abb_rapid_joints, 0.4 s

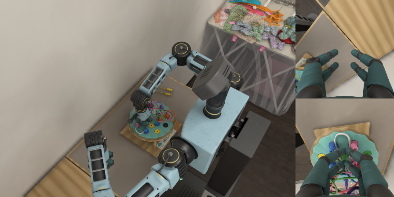R joints 94 11 -105 101 -88 81 -84, 376 13 160, 0 -9 -100, 99 -12 1, 0, tips 19 -3 131, 19 7 134, -19 6 131, -19 -8 131. L joints 76 88 -74 128 -89 92 87, 361 337 231, 0 0 -100, 68 73 0, 30, tips 18 23 131, 19 -23 131, -19 -23 131, -19 23 131. Torso joints 754. Base. Camera -99 628 1360, 36 -50 -79, -81 -59 0
T_ROB_R: MoveAbsJ [94.1,11.1,-104.7,100.9,-88.5,80.8,-84.2], vmax, fine, tool0;
T_ROB_R: g_MoveTo 0.0;
T_ROB_R: Set_thumb [19.1,-3.3,131.5];
T_ROB_R: Set_index [18.6,7.5,133.5];
T_ROB_R: Set_middle [-18.6,5.7,131.4];
T_ROB_R: Set_ring [-18.6,-8.4,130.6];
T_ROB_L: MoveAbsJ [76.3,87.7,-74.2,127.5,-89.3,91.9,86.8], vmax, fine, tool0;
T_ROB_L: g_MoveTo 29.6;
T_ROB_L: Set_thumb [18.3,22.8,131.0];
T_ROB_L: Set_index [18.6,-22.9,130.9];
T_ROB_L: Set_middle [-18.6,-23.3,130.8];
T_ROB_L: Set_ring [-18.6,23.2,131.4];
Set_torso [754.1];
Set_base [0.0,0.0,0.0];

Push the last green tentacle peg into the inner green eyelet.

T_ROB_R: MoveAbsJ [92.2,11.3,-106.0,100.2,-90.1,78.5,-84.7], vmax, fine, tool0;
T_ROB_R: g_MoveTo 0.4;
T_ROB_R: Set_thumb [19.0,3.8,127.8];
T_ROB_R: Set_index [18.6,-7.7,126.4];
T_ROB_R: Set_middle [-18.6,-4.8,126.9];
T_ROB_R: Set_ring [-18.6,1.3,127.1];
T_ROB_L: MoveAbsJ [76.3,87.2,-74.2,126.8,-89.2,92.2,86.6], vmax, fine, tool0;
T_ROB_L: Set_thumb [18.3,22.9,131.0];
T_ROB_L: Set_index [18.6,-23.1,130.9];
T_ROB_L: Set_middle [-18.6,-23.4,130.7];
T_ROB_L: Set_ring [-18.6,23.3,131.3];
Set_torso [752.7];
Set_base [0.0,-0.1,0.0];
